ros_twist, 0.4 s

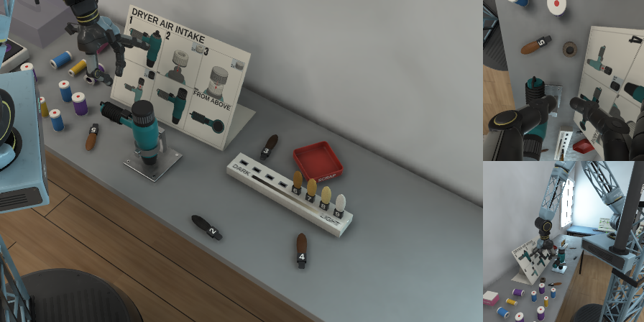R 357 396 209, 19 -16 -97, 71 70 2, 20, tips 0 -23 176, 30 123 158, 0 20 178, -30 125 157. Base. Camera 342 -1031 1456, 17 63 -76, 97 -25 1

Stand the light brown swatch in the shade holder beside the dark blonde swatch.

twist: {linear: {x: -0.205, y: 0.027, z: -0.148}, angular: {x: 0.01, y: -0.11, z: -0.67}}
gripper: {position: 0.020}
thumb: {thumb_x: 0.000, thumb_y: 0.000, thumb_z: 0.000}
index: {index_x: 0.000, index_y: 0.000, index_z: 0.000}
middle: {middle_x: 0.000, middle_y: 0.000, middle_z: 0.000}
ring: {ring_x: 0.000, ring_y: 0.000, ring_z: 0.000}
cmd_vel: {linear: {x: 0.000, y: 0.000}, angular: {z: 0.000}}
